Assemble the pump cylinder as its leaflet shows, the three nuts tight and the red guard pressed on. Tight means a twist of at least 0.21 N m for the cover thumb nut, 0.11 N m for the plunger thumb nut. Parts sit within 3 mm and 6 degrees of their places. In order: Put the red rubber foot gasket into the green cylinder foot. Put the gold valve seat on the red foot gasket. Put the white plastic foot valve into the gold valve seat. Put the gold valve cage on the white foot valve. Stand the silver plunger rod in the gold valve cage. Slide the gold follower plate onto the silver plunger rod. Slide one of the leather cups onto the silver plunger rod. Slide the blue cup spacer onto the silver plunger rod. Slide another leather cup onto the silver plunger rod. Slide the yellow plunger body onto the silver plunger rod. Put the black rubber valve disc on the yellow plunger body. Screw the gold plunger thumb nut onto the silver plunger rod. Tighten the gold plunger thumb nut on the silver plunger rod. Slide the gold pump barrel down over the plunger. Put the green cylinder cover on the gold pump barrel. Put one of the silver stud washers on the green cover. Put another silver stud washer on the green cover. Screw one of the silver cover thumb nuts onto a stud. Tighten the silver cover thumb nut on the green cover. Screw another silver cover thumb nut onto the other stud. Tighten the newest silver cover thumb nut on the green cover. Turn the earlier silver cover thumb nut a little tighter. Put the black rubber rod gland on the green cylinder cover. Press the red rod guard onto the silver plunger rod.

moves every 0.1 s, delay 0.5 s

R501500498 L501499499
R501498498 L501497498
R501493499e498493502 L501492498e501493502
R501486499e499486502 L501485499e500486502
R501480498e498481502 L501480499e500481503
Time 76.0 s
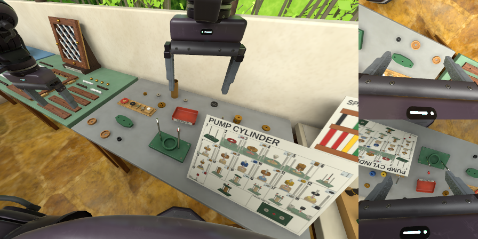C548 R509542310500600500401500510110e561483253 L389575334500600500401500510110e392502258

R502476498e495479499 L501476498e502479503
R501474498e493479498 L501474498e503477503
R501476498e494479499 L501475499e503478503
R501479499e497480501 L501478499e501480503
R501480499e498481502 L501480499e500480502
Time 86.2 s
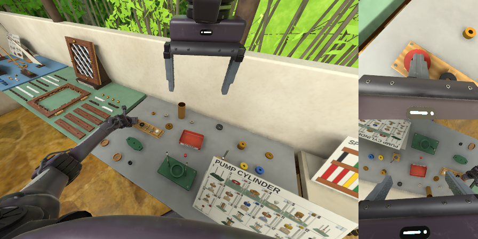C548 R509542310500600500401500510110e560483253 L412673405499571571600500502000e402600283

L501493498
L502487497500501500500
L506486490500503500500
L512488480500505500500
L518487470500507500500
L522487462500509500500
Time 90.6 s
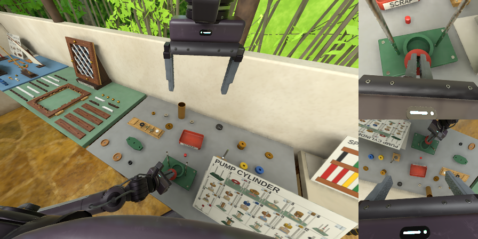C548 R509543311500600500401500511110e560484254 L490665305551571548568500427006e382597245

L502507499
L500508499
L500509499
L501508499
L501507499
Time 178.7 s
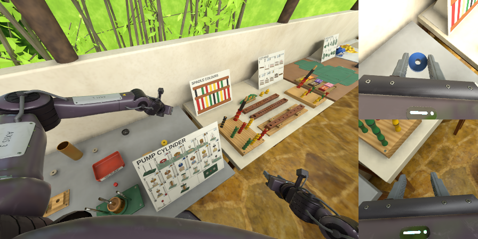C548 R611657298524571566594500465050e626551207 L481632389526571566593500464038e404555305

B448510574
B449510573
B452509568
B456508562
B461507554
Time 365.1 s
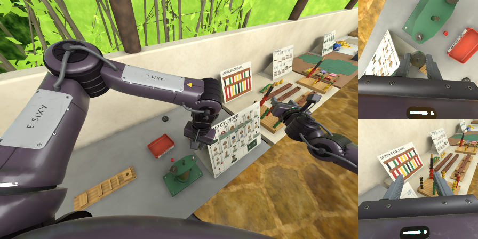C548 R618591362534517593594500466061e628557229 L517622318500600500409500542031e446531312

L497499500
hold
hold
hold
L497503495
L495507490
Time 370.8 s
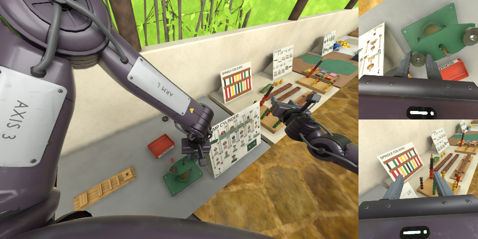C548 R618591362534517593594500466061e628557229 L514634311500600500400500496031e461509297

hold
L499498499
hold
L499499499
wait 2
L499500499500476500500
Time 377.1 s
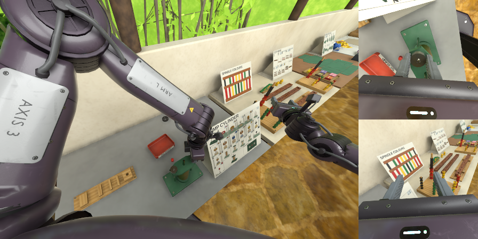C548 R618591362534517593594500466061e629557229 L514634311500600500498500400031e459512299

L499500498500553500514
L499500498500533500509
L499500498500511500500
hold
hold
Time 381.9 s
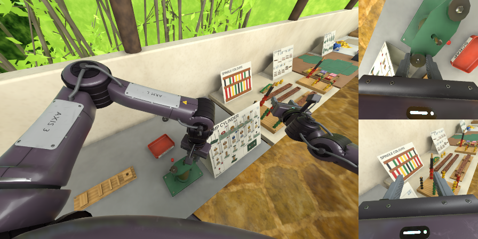C548 R618591362534517593594500466061e629557229 L514635311500600500411500547031e444542314

L499499499500558500500e506485496
L499499499500557500500
L499499499500557500500e508483494
L499499498500557500500
L499499498500558500500
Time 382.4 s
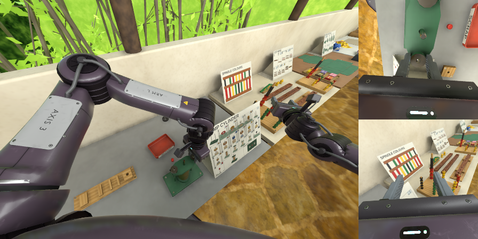C548 R618591362534517593594500466061e629557229 L514635311500600500453500588031e446537313

L499499498500557500500e510483492
L499499498500557500500
L499499498500558500500
L499499498500557500500e511485491
L499499498500557500500
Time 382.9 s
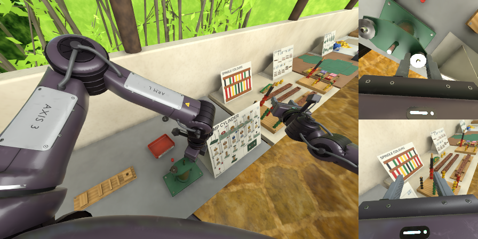C548 R618591362534517593594500466061e629557229 L514635311500600500558500582031e449528310

L499499498500557500500
L499499498500557500500e513485488
L498499498500557500500
L498499498500558500500e508493493
L498499498500558500500e503499498
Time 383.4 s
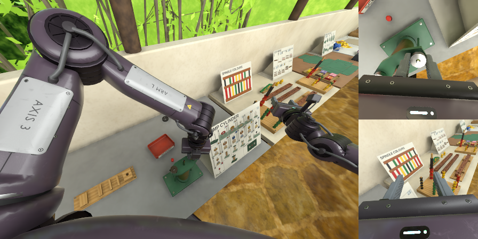C548 R618591362534517593594500466061e629557229 L514635311500600500599500485031e454519306

L498499498500557500500e503500499
L498499498500557500500e502501500
L498499498500557500500e501502501
L498499499500557500500e502501500
L498499499500557500500e502501500
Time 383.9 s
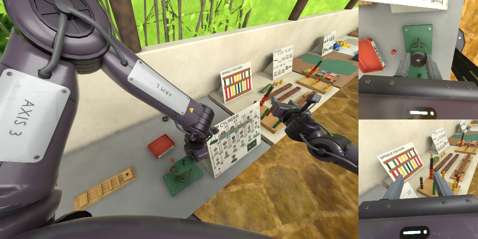C548 R618591362534517593594500466061e628557229 L514635311500600500530500405031e459512300

L498499499500557500500
L498500499500553500515
L499499499500533500510
hold
hold
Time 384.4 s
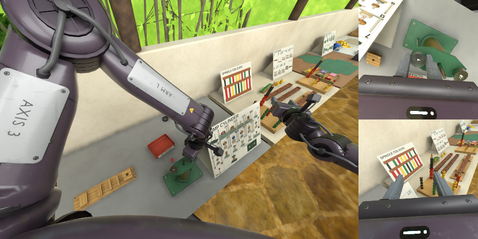C548 R618591362534517593594500466061e628557229 L514635311500600500428500430031e459512299

hold
hold
L499500499
hold
hold
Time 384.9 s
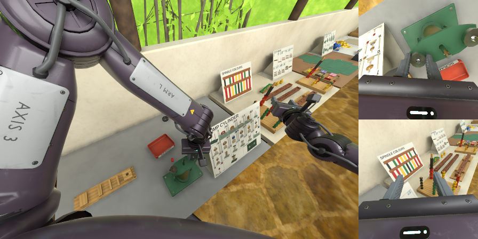C548 R618591362534517593594500466061e628557229 L514635311500600500400500496032e462509296

hold
L499499499500476500500
L499499499500451500500
L498499499500443500500
L498500499500443500500
L499500499501443500500
L499499499501443500500
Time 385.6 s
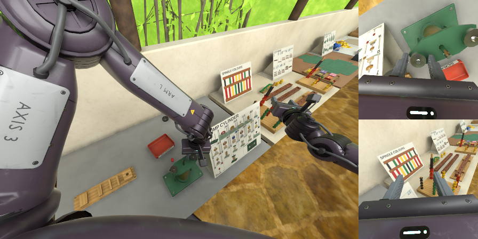C548 R618591362534517593594500466061e629557229 L514635311500600500400500496041e462509296

L500499499500443499500e491515510
L499500499500443499500
L499500499500443500500
L499499499500443500500
L499499499500443500500
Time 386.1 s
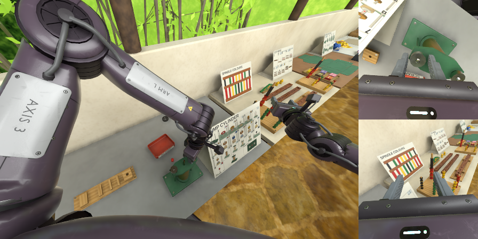C548 R618591362534517593594500466061e629557229 L514635311500600500452500412041e455517304

L498500499500443500500e496515506
L499500499500443500500
L499499499500443500500
L499499499500443500500
L499500499500443500500e498514504
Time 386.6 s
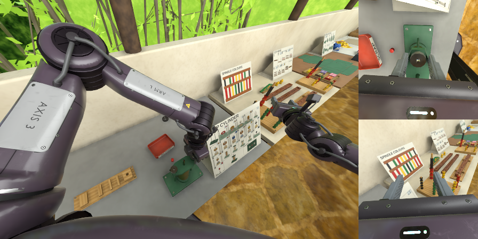C548 R618591362534517593594500466061e629557229 L514635311500600500558500418041e450526309

L499500498500443500500
L499499499500443500500e500504501
L499499499500443500500e502500500
L499499499500442500500e503497499
L499500499500443500500e502500500
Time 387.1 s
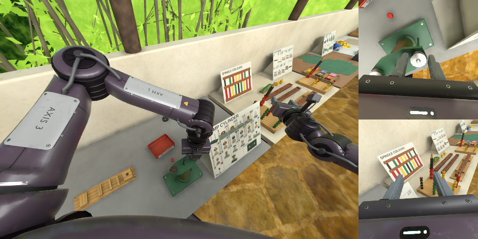C548 R618591362534517593594500466061e629557229 L514635311500600500599500515041e446535313

L499499499500443500500e501500500
L498499499500443499500e501502500
L498499499500443500500e501499500
L499500498500442500500e501504501
L499500499500447500479
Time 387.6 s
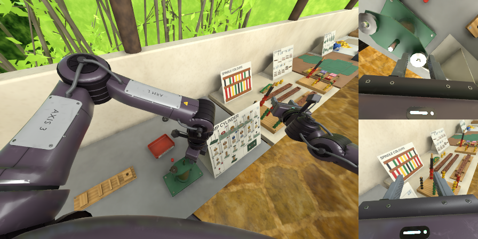C548 R618591362534517593594500466061e629557229 L514635311500600500531500595041e446537313

L499500499500467499500
hold
L499499499500499500500
hold
hold
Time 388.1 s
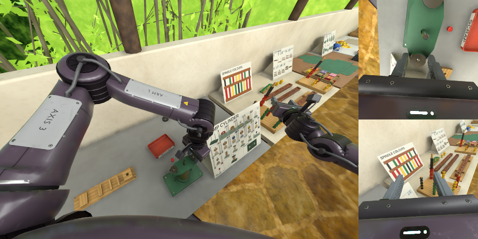C548 R618591362534517593594500466061e629557229 L514635311500600500429499570041e446538313

L499499499500504500500
L499499499500525500500e505492498
L499499499500547500500
L499499499500555500500e506485496
L499499499500556500500
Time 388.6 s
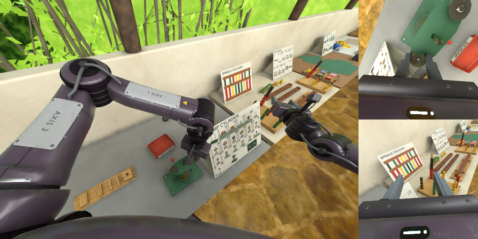C548 R618591362534517593594500466061e629557229 L514635311500600500412500547031e445540314

L499499498500558500500
L499499498500558500500e509483494
L499499498500557500500
L499499498501557500500
L499499499501557500500e510485493
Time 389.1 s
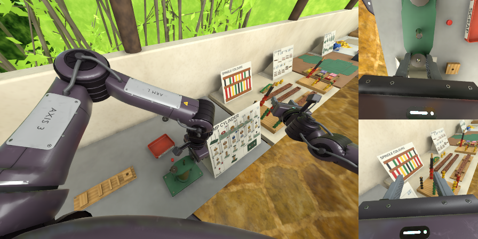C548 R618591362534517593594500466061e629557229 L514635311500600500463500593031e446535313

L499499498500557500500
L499499498500557500500e511484491
L499499498501557500500
L499499498501557500500
L499499498500558500500e513485489
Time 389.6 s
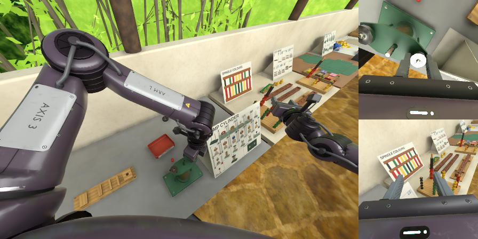C548 R618591362534517593594500466061e629557229 L514635311500600500567500575031e449527310

L499499498500558500500
L499499498500557500500
L499499498500557500500e508493493
L499499498500557500500e504499498
L499499498500557500500e503500499
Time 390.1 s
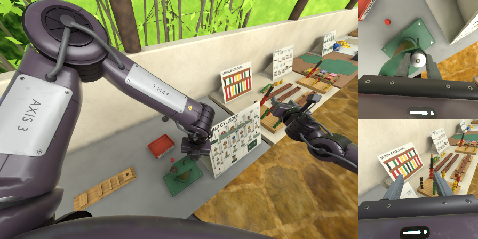C548 R618591362534517593594500466061e629557229 L514635311500600500597500474031e454518305

L499499498500557500500e503501500
L499499498500557500500e501502501
L499499498500558500500e502502500
L499499498500558500500e502501500
L499499498500557500500e501502501
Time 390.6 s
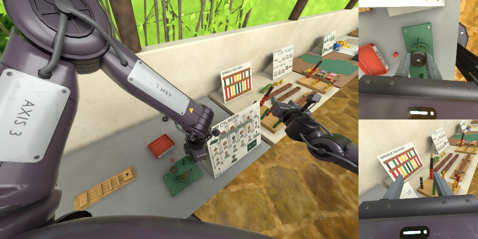C548 R618591362534517593594500466061e629557229 L514635311500600500520500402031e459512300

L499499498500557500500
L499499498500553500515
L499499498500533500510
hold
hold
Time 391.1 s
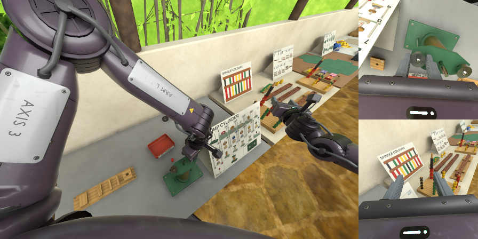C548 R618591362534517593594500466061e629557229 L514635311500600500421500439031e459512299

hold
hold
hold
hold
hold
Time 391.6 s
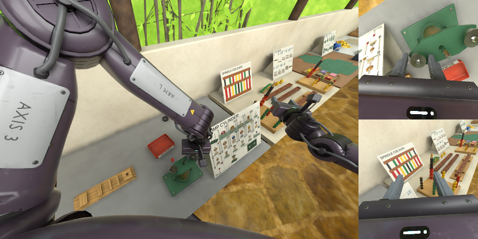C548 R618591362534517593594500466061e628557229 L514635311500600500400500497041e462509297

L499500499500476500500
L499500499500451500500
L498499500501443500500
L498499500501443500500
L499500499500443499500
L499500498500443499500
L499499499500443500500
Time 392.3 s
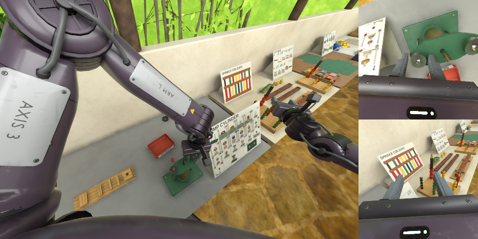C548 R618591362534517593594500466061e628557229 L514635311500600500404500470041e461510298

L499499499500443500500
L499500499500443500500e494515508
L499500499500443500500
L499499498500443500500
L498499499500443500500
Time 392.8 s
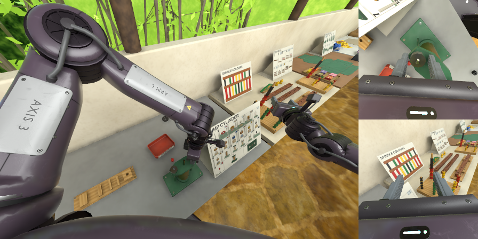C548 R618591362534517593594500466061e629557229 L514635311500600500483500401041e453519306

L499500499500443500500e496515506
L499500499500443500500
L499499499500442500500
L499499499500442500500
L499500499500443500500e499508502
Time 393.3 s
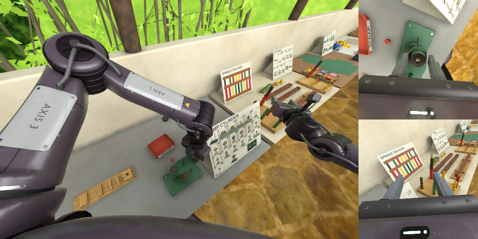C548 R618591362534517593594500466061e629557229 L514635311500600500581500441041e449528310

L498500499500443500500e501500500
L499499499500443500500e502500500
L499499499500443500500e502500500
L499499499500443500500e502501500
L499499499500443500500e502500500
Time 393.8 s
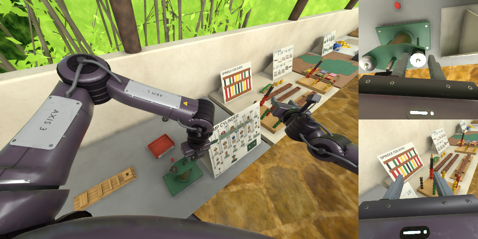C548 R618591362534517593594500466061e629557229 L514635311500600500588500547041e445538313

L499500499500443500500e502499500
L499500499500443500500e502500500
L499499499500443499500
L499499499500447499480e498510502
L498500499500467500500
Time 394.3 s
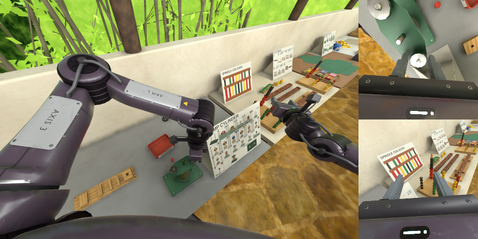C548 R618591362534517593594500466061e629557229 L514635311500600500498500600041e445538313

L499499499500489500500
hold
hold
hold
L499500499500504500500
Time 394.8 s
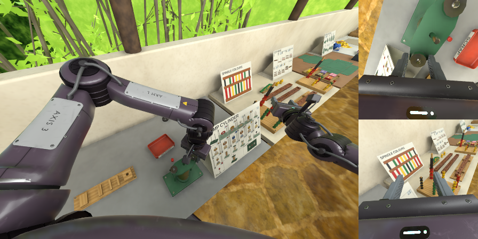C548 R618591362534517593594500466061e629557229 L514635311500600500413500550041e445540314

L499500499500524500500
L499500498500545500500
L499500498500554500500e505487497
L499500498500556500500
L499500498500556500500e507484495
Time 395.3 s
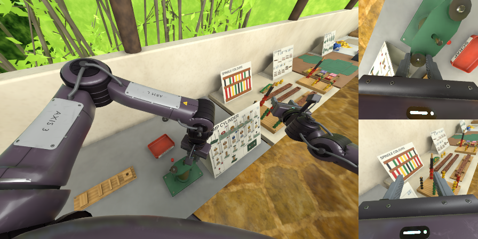C548 R618591362534517593594500466061e629557229 L514635311500600500412500547031e445540314

L499500499500556500500
L499500499500556500500
L499500499500556500500e509485494
L499500499500555500500
L499500498501555500500
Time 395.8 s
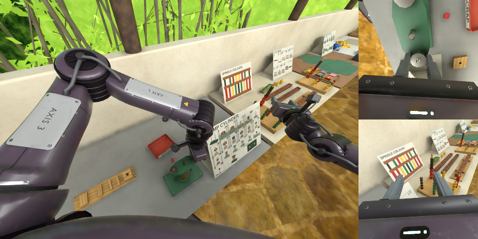C548 R618591362534517593594500466061e629557229 L514635311500600500482500598031e446535313

L499500498501556500500e510485492
L499500498500556500500
L499500498500556500500
L499500498500556500500e513485489
L499500498501557500500
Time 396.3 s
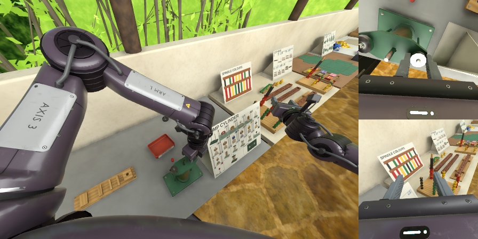C548 R619591362534517593594500466061e629557229 L514635311500600500578500563031e450526309

L499500498501554500500
L499500499500534500500
hold
hold
hold
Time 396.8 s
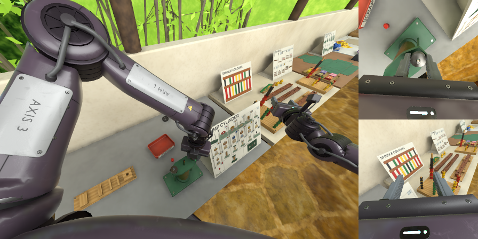C548 R618591362534517593594500466061e629557229 L514635311500600500593500463031e455517304

L500499500500516499500
L500499499500530499500
L500499499500535500500e505497497
L499499498500536500500
L499499498500536500500e502500500
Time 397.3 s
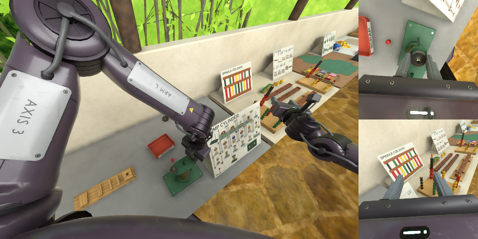C548 R618591362534517593594500466061e629557229 L514635311499600500571501430030e458514301

L499499498500533500514e500503502
L499499499500520499509
L499500498500508500500
hold
hold
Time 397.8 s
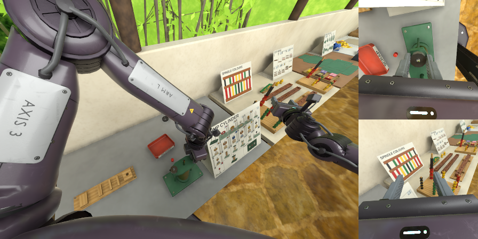C548 R618591362534517593594500466061e629557229 L514635311500600500523500403031e460512300

hold
hold
hold
hold
hold
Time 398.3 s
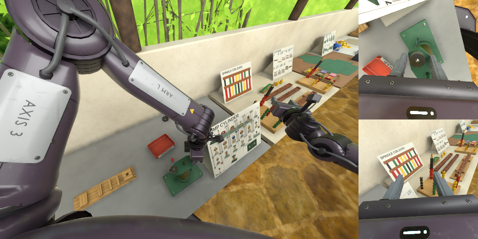C548 R618591362534517593594500466061e629557229 L514635311500600500500500400042e460512300

L498499499
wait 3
L499495500500496499503
L499490499500490499500
L499485499500483500500
L498480499500476500500
L496478497500470500500
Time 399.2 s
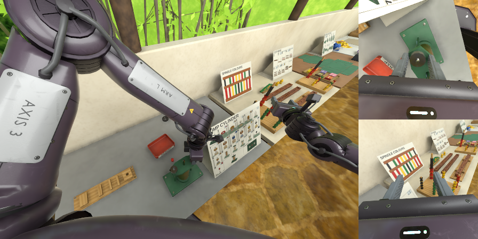C548 R618591362534517593594500466061e629557229 L514635311500600500499500400040e459512300

L493479495500466500500
L489486493500465500500
L484494490500464500500e484502504
L481499488500464500500e484503504
L481500487500464500500e483506505
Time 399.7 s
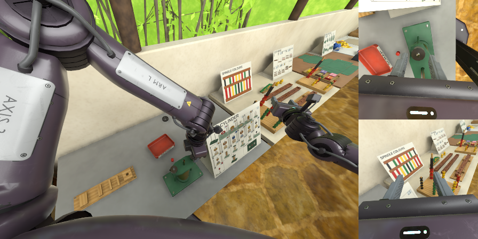C548 R618591362534517593594500466061e629557229 L513628311500600500531500405043e455510300

L481500487499464500500e482507504
L480499488499464500500
L481499487500464500500
L481500487500464500500
L481501488500464500500
